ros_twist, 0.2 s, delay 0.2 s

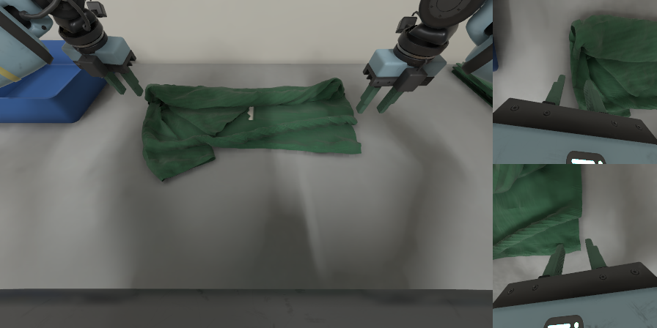R 585 -293 108, 9 1 -100, 3 -100 -1, 40. L 650 295 111, 22 -3 -98, -16 -99 0, 37. Base. Head 0 54. Camera 219 0 391, 58 0 -81, 0 -100 0

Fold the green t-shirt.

right_twist: {linear: {x: -0.036, y: 0.012, z: -0.024}, angular: {x: 0.00, y: 0.07, z: -0.02}}
right_gripper: {position: 0.040}
left_twist: {linear: {x: -0.022, y: -0.008, z: -0.014}, angular: {x: 0.01, y: 0.06, z: 0.00}}
left_gripper: {position: 0.037}
cmd_vel: {linear: {x: 0.000, y: 0.000}, angular: {z: 0.00}}
head: {pan: 0.00, tilt: 0.00}
